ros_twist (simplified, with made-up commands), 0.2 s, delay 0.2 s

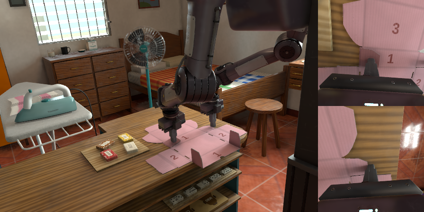R 455 -142 12, 0 -5 -100, 4 -100 5, 0. L 444 105 25, 14 -12 -98, 3 -99 12, 0. Base. Camera -380 659 553, 80 -48 -35, -54 -84 -9

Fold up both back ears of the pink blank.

right_twist: {linear: {x: 0.001, y: 0.014, z: 0.020}, angular: {x: 0.10, y: -0.01, z: 0.02}}
right_gripper: {position: 0.001}
left_twist: {linear: {x: -0.003, y: 0.002, z: -0.003}, angular: {x: 0.00, y: 0.00, z: 0.00}}
left_gripper: {position: 0.000}
cmd_vel: {linear: {x: 0.000, y: 0.000}, angular: {z: 0.00}}
